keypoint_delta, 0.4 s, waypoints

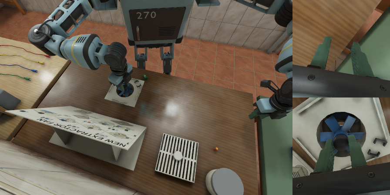R -128 587 397, -1 100 0, 55 1 84, 25. L 463 595 236, 0 100 0, 100 0 3, 36. Base. Camera 668, -3 87 49, 100 3 0

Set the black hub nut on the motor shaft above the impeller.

R500503500514501521486500479 L500500500
